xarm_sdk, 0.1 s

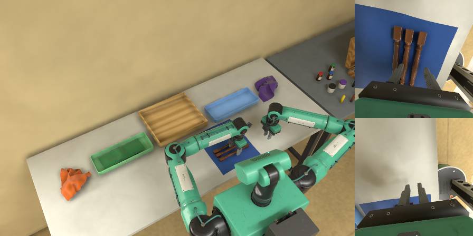R 441 -401 68, 0 0 -100, -100 -5 0, 21. L 467 -201 37, 1 0 -100, -100 -5 -1, 56. Base. Camera -326 536 1566, 58 -28 -77, -46 -89 -2
right.set_servo_cartesian([441.0, -401.2, 67.8, 179.7, 0.2, -87.1])
right.set_gripper_position(160)
left.set_servo_cartesian([467.3, -200.7, 37.2, -179.7, 0.2, -87.0])
left.set_gripper_position(433)
base.move(0.0, 0.0, 0.0)

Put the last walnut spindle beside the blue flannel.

right.set_servo_cartesian([441.2, -401.0, 67.7, 179.7, 0.2, -87.1])
left.set_servo_cartesian([476.8, -200.3, 38.1, -179.7, 0.2, -87.0])
left.set_gripper_position(580)
base.move(0.0, -0.1, 0.0)
